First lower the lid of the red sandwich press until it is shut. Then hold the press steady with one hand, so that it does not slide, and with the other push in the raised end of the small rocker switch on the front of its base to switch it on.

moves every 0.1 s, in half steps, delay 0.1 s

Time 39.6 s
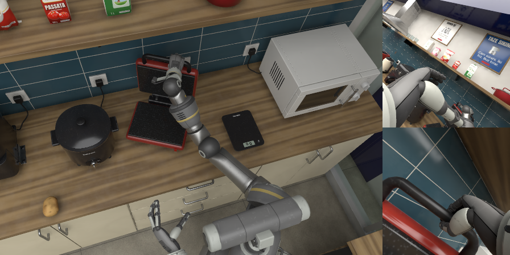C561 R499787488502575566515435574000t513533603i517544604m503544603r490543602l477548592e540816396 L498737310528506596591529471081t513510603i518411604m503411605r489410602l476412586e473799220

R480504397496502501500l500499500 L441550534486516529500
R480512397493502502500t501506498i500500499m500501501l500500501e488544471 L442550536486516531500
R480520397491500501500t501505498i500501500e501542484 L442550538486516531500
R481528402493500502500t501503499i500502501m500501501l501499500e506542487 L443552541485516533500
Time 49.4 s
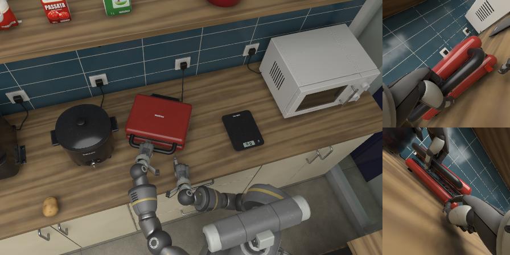C561 R509877398494582557491442581000t528566579i524593602m505533554r492532549l482532546e588886356 L476860414508589545482546413008t513472605i518450608m504453606r490453602l477449592e490830301

Lt500495500i499504498r500504500
Lt500495500i500505498
Lt500493498i499514496m500502499r500503500l500501500
Lt502482492i499520493m500504497r500504500l500502499
Lt504472484i498527489m500507495l501503499
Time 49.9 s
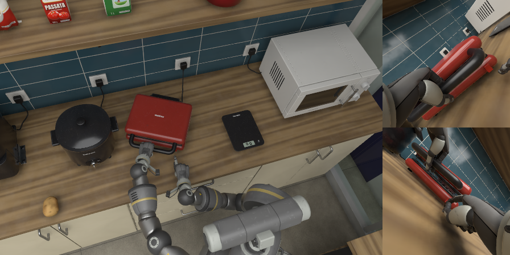C561 R509877398494582557491442581000t528566579i524593602m505533554r492532549l482532546e588886356 L476860414508589545482546413003t513469605i518449608m504458605r490458603l477448592e490829301

Lt504471484i497527488r501505497
R499496497 Lt503474486i496525489r501506497
Lt502477488r501506497
Li498522490m501502499r501504498
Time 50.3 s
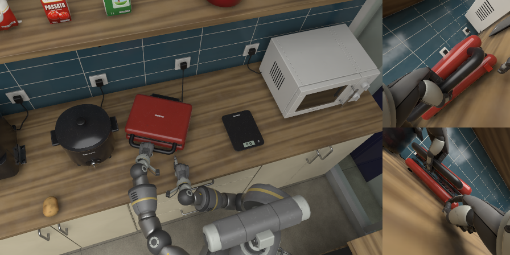C561 R509877398494582557491442581000t528566579i524593602m505533554r492532549l482532546e588886356 L476860414508589545482545413000t514463602i518454606m503463602r490461602l477450591e490829301

hold
hold
R497502503
R494506511 L496502492500500500500
